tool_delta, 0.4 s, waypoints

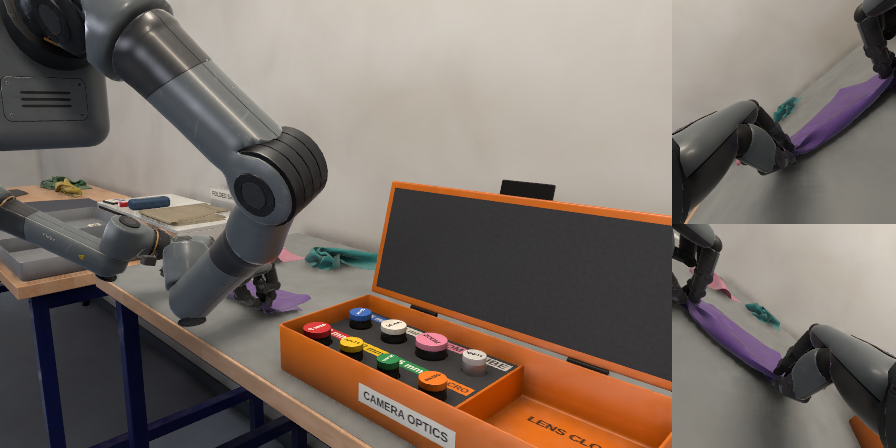R -142 367 998, 31 87 39, 54 -49 69, 0, tips 18 33 123, 23 47 124, 6 44 123, -14 42 56. L -264 367 1143, 42 86 28, -72 51 -47, 0, tips 17 -34 124, 24 -49 124, 6 -48 125, -14 -43 56. Camera 397, 0 21 98, 100 0 0

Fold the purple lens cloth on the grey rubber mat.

R502494497500499502500t500512496i499493497m500496498r500500501 L500499501500501501500t502482494i499510496m500508495r500500500
